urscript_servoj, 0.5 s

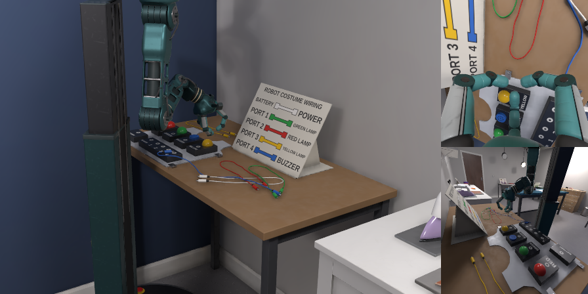R joints -81 -20 129 -50 -79 -122, 240 216 120, 29 10 -95, -90 -30 -31, 25, tips 0 -20 137, 18 10 136, -18 10 136. Torso joints 812. Base. Camera 466 -1978 825, -9 94 -33, 100 9 0
servoj([-1.4084, -0.3471, 2.2580, -0.8703, -1.3750, -2.1275])
rq_move(212)
set_thumb([0.000, -0.020, 0.137])
set_index([0.018, 0.010, 0.136])
set_middle([-0.018, 0.010, 0.136])
set_torso([0.812])
set_base([0.000, 0.000, 0.0000])

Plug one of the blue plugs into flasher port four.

servoj([-1.4053, -0.3469, 2.2576, -0.8683, -1.3734, -2.1283])
rq_move(213)
set_index([0.018, 0.011, 0.136])
set_middle([-0.018, 0.011, 0.137])
set_base([-0.090, 0.000, 0.0002])
